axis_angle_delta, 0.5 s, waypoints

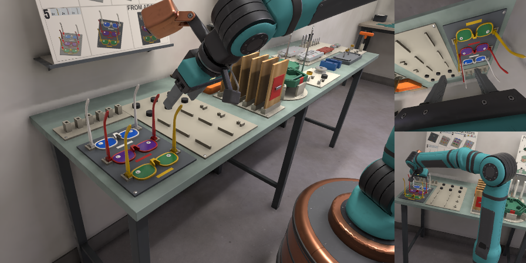R 710 98 925, 46 -39 -80, 65 76 0, 65. Camera 669 658 1173, 0 -86 -51, -100 -4 6

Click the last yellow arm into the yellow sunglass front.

position: -1.1 1.0 5.1; rotation: 0.80 -0.30 -0.52 0.1; gripper: 8.0
